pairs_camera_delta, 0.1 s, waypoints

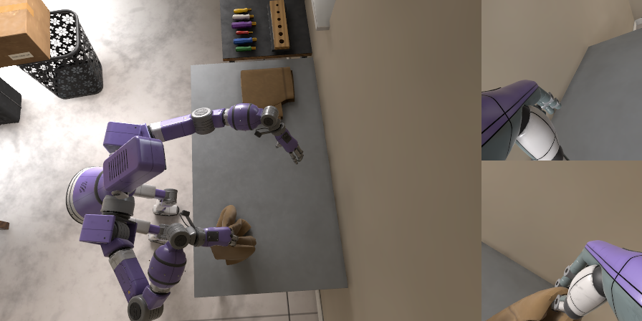R -36 279 1274, 39 29 87, 92 -13 -37, 0, tips 14 35 125, 21 50 125, 3 50 126, -13 47 122. L 210 -31 1561, 12 41 91, -72 -59 36, 96, tips 15 12 123, 21 -106 124, 4 -106 125, -13 -107 122. Base. Camera 1627, -2 -32 -95

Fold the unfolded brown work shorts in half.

R: position x=-3 y=+0 z=+2 rotation rx=-0.1 ry=+0.0 rz=-0.3 grip=+1 thumb thumb_x=+8 thumb_y=+46 thumb_z=-28 index index_x=-4 index_y=-28 index_z=-16 middle middle_x=+2 middle_y=-14 middle_z=-9 ring ring_x=+0 ring_y=+0 ring_z=+0 | L: position x=-4 y=+6 z=-4 rotation rx=+0.0 ry=+0.0 rz=-0.2 thumb thumb_x=+0 thumb_y=-3 thumb_z=+1 index index_x=+0 index_y=+3 index_z=+1 middle middle_x=+0 middle_y=+4 middle_z=+0 ring ring_x=+0 ring_y=+4 ring_z=+0
